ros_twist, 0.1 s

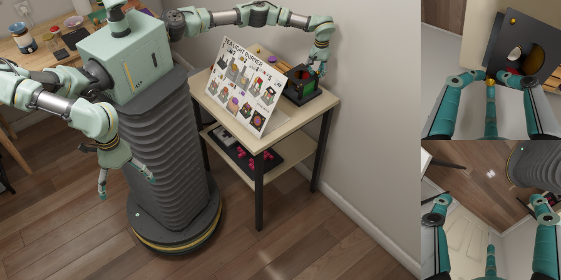R 389 -345 392, 0 0 -100, 0 100 0, 142, tips 0 -82 147, 71 41 147, -71 41 147. L 457 666 129, 1 0 -100, -83 -55 -1, 25, tips 0 20 147, 18 -10 147, -18 -10 147. Base. Camera 1050 -594 1235, -49 45 -75, 75 65 -10

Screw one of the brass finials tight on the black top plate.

right_twist: {linear: {x: 0.000, y: 0.000, z: 0.000}, angular: {x: 0.00, y: 0.00, z: 0.00}}
right_gripper: {position: 0.142}
right_thumb: {thumb_x: 0.000, thumb_y: 0.000, thumb_z: 0.000}
right_index: {index_x: 0.000, index_y: 0.000, index_z: 0.000}
right_middle: {middle_x: 0.000, middle_y: 0.000, middle_z: 0.000}
left_twist: {linear: {x: 0.000, y: 0.000, z: 0.000}, angular: {x: 0.00, y: 0.00, z: 0.00}}
left_gripper: {position: 0.024}
left_thumb: {thumb_x: 0.000, thumb_y: 0.000, thumb_z: 0.000}
left_index: {index_x: 0.000, index_y: 0.000, index_z: 0.000}
left_middle: {middle_x: 0.000, middle_y: 0.000, middle_z: 0.000}
cmd_vel: {linear: {x: 0.000, y: 0.000}, angular: {z: 0.00}}
